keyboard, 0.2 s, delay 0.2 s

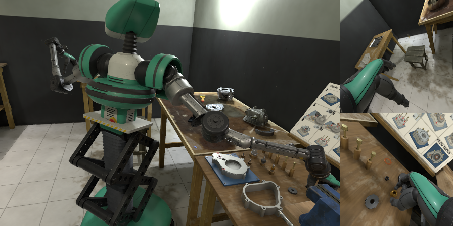R 578 560 616, 1 100 0, 92 0 40, 15, tips 15 26 125, 15 68 126, 6 43 74, -10 40 66, -21 39 60. L -675 354 1496, 0 100 0, -50 0 -86, 96, tips 15 12 123, 21 -106 124, 4 -106 125, -13 -107 122, -28 -104 102. Base. Camera 581, 2 39 92, 100 -6 0

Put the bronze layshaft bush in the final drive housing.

R> x10 thumb 0 1 0 index 0 -2 0
